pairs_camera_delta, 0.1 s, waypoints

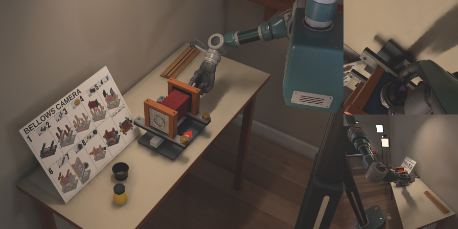R 73 -93 1824, -52 59 -61, 1 73 69, 49, tips 15 15 124, 24 79 126, 7 79 125, -10 41 66, -21 40 59. Base. Camera 1293, 0 -74 -67

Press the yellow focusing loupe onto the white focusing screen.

position x=+8 y=-35 z=+8 rotation rx=-0.2 ry=+0.2 rz=+0.3 grip=+9 thumb thumb_x=+0 thumb_y=-3 thumb_z=+0 index index_x=+0 index_y=+4 index_z=+0 middle middle_x=+0 middle_y=+4 middle_z=+0 ring ring_x=+0 ring_y=+0 ring_z=+0 little little_x=+0 little_y=+0 little_z=+0 | base forward=+0 left=+0 turn_left=+0.0
